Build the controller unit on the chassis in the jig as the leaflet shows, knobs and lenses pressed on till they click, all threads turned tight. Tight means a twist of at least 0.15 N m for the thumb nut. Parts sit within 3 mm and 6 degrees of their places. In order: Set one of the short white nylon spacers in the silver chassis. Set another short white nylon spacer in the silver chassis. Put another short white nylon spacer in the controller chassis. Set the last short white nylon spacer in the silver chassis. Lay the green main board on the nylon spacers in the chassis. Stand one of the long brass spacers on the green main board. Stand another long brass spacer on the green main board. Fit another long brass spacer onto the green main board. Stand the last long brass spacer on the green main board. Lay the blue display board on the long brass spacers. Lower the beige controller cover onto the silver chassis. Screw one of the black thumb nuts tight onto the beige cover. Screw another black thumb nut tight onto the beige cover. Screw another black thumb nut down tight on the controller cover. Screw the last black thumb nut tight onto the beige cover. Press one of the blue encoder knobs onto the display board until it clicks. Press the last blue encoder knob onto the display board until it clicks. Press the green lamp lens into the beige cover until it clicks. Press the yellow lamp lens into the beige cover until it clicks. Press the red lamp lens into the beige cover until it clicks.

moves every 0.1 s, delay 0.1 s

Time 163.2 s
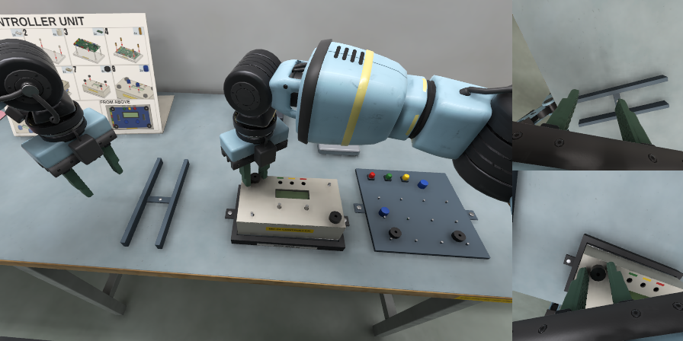C551 R499603330500600501580500560028e569545296 L427596325500600500555500583055e370532274 E504550

R500500500500446499500
R500500500500446499500
R500500500500447500500e500498500
R500500500500447500500
R500500500500447500500
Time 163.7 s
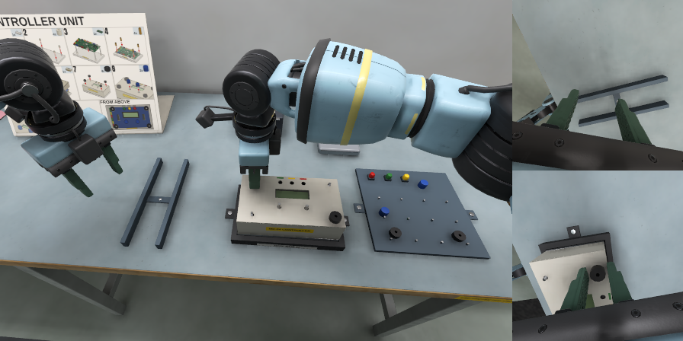C551 R499603330501600501490500600028e568545296 L427596325500600500555500583055e370532274 E504550

R500500500500447500500e500499500
R500500500501446500500
R500500500501446499500
R500500500500446499500e500499500
R500500500500446500500
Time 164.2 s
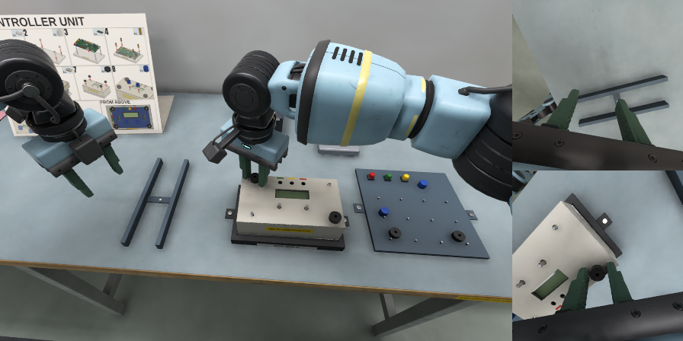C551 R499604330501600501410501543028e569545296 L427596325500600500555500583055e370532274 E504550

R500500500500446500500
R500500500500447500500e500498500
R500500500500446499500
R500500500500446499500
R499500500500450500483e500499500
